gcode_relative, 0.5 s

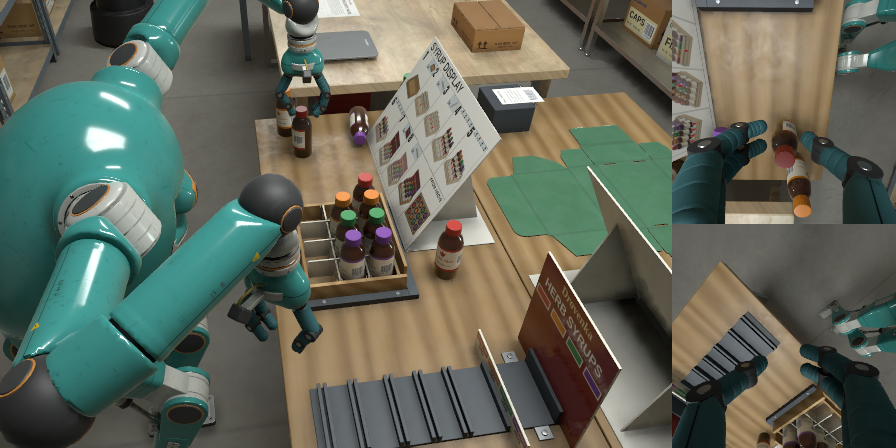R 310 -398 192, 0 0 -100, -76 66 0, 35, tips 0 -27 146, 12 25 147, -12 25 146. L 424 248 155, 1 -1 -100, -100 5 -1, 36, tips 0 27 146, 12 -26 146, -12 -26 146. Base. Camera 291 -908 856, 13 73 -67, 99 -17 1

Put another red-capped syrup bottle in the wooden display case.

T1 G91 G1 X0.0 Y0.0 Z0.0 A0.0 B0.0 C0.0 S34.6
T2 G91 G1 X-1.6 Y43.8 Z-16.6 A0.0 B0.0 C0.0 S35.9
